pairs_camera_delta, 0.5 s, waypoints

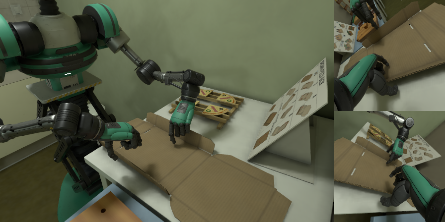R -124 123 663, 18 80 58, 82 -45 36, 47, tips 15 4 123, 15 90 124, 6 43 74, -10 40 66, -21 39 60. L 49 90 815, 10 81 57, 53 -53 66, 47, tips 15 -5 123, 15 -89 123, 6 -44 74, -10 -40 66, -21 -39 59. Base. Camera 1317, -4 -86 -50

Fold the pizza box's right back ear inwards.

R: position x=+70 y=+28 z=-69 rotation rx=+1.7 ry=+19.0 rz=+7.9 thumb thumb_x=+0 thumb_y=+0 thumb_z=+0 index index_x=+0 index_y=+0 index_z=+0 middle middle_x=+0 middle_y=+0 middle_z=+0 ring ring_x=+0 ring_y=+0 ring_z=+0 little little_x=+0 little_y=+0 little_z=+0 | L: position x=-1 y=+9 z=+6 rotation rx=+0.1 ry=+0.0 rz=+0.3 grip=+1 thumb thumb_x=+0 thumb_y=+0 thumb_z=+0 index index_x=+0 index_y=+0 index_z=+0 middle middle_x=+0 middle_y=+0 middle_z=+0 ring ring_x=+0 ring_y=+0 ring_z=+0 little little_x=+0 little_y=+0 little_z=+0 | base forward=+0 left=+0 turn_left=+0.0
